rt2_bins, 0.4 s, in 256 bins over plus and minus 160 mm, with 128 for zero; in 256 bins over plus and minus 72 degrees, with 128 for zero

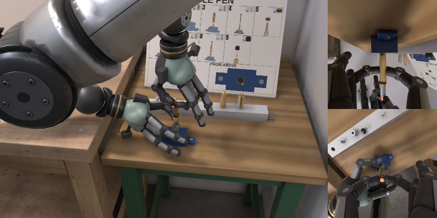R 341 -435 936, 1 -2 -100, -60 -80 1, 6, tips 0 -13 128, 23 82 143, 0 10 130, -23 83 143. L 340 -440 881, -6 -93 -37, 99 -10 9, 7, tips 0 14 128, 23 -77 145, 0 -11 130, -23 -77 145. Base. Camera -276 -383 1405, 79 -3 -61, -6 -100 -4

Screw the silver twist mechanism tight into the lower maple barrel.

0 128 128 128 130 127 59 255 128 128 128 128 127 128 128 128 128 128 125 130 128 128 128 128 128 128 255 128 128 128 128 128 128 128 128 128 128 128 128 128 128 128
